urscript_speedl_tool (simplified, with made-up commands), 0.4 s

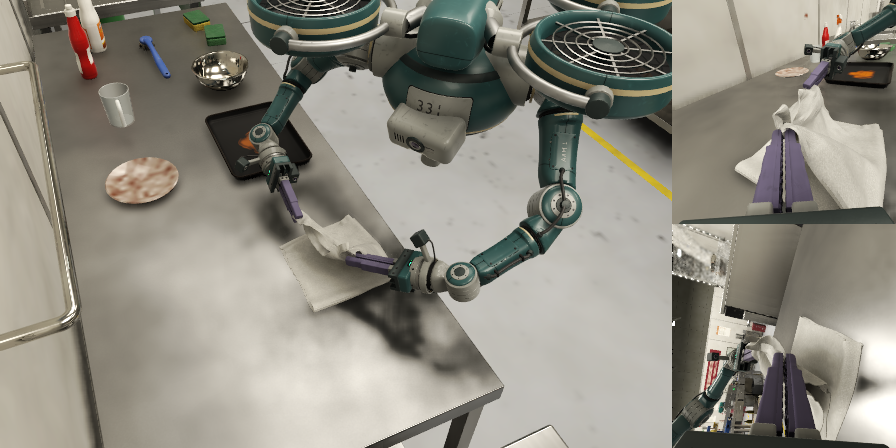R -74 886 930, 38 23 -90, -26 96 13, 2. L 46 882 797, -85 25 46, 48 3 88, 2. Camera 977, 1 70 71, 100 -1 0

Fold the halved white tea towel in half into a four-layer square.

right: speedl(in_tool([0.056, 0.077, 0.031, -0.36, 0.30, 0.41]), a=5)
right: rq_move(255)
left: speedl(in_tool([-0.056, -0.053, 0.052, 0.30, -0.31, -0.16]), a=5)
left: rq_move(255)
